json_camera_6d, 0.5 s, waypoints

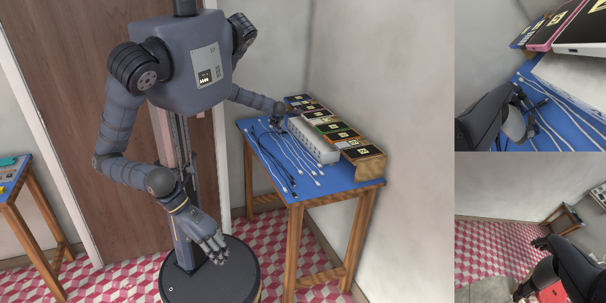R -54 253 816, 5 84 54, 87 22 -43, 96, tips 15 -12 123, 21 106 124, 4 106 125, -13 107 122, -28 104 102. L 279 -111 1632, 7 79 61, -9 62 -78, 10, tips 17 -29 106, 18 -65 108, 7 -43 74, -10 -41 65, -21 -38 59. Base. Camera 830, -5 -84 -54
{"right": {"position": [-0.054, 0.253, 0.816], "rotation": [0.482, -0.495, 0.723, 0.875, 0.225, -0.429], "gripper": 0.096, "thumb": [0.015, -0.012, 0.123], "index": [0.021, 0.106, 0.124], "middle": [0.004, 0.106, 0.125], "ring": [-0.013, 0.107, 0.122], "little": [-0.028, 0.104, 0.102]}, "left": {"position": [0.279, -0.111, 1.632], "rotation": [0.993, 0.005, -0.115, -0.094, 0.616, -0.782], "gripper": 0.010, "thumb": [0.017, -0.029, 0.106], "index": [0.018, -0.065, 0.108], "middle": [0.007, -0.043, 0.074], "ring": [-0.010, -0.041, 0.065], "little": [-0.021, -0.038, 0.059]}, "base": [0.000, 0.000, 0.000]}

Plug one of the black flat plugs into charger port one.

{"right": {"position": [-0.054, 0.252, 0.815], "rotation": [0.482, -0.495, 0.723, 0.875, 0.225, -0.429], "gripper": 0.096, "thumb": [0.015, -0.012, 0.123], "index": [0.021, 0.106, 0.124], "middle": [0.004, 0.106, 0.125], "ring": [-0.013, 0.107, 0.122], "little": [-0.028, 0.104, 0.102]}, "left": {"position": [0.279, -0.113, 1.631], "rotation": [0.993, 0.006, -0.116, -0.095, 0.613, -0.784], "gripper": 0.010, "thumb": [0.017, -0.029, 0.106], "index": [0.018, -0.065, 0.108], "middle": [0.007, -0.043, 0.074], "ring": [-0.010, -0.040, 0.066], "little": [-0.020, -0.038, 0.059]}, "base": [0.000, 0.000, 0.001]}
